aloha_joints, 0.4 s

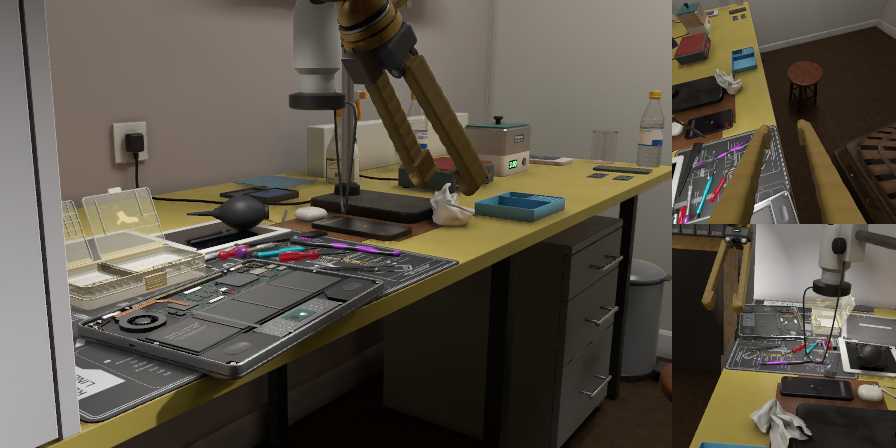R joints 6 24 121 -51 55 136, 648 -268 145, -16 -62 -77, -97 25 0, 55. Camera 305 569 274, 51 -84 -22, -86 -52 0
[0.102, 0.410, 2.111, -0.882, 0.967, 2.374, 0.39]

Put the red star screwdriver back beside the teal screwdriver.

[0.103, 0.398, 2.125, -0.875, 0.971, 2.371, 0.50]
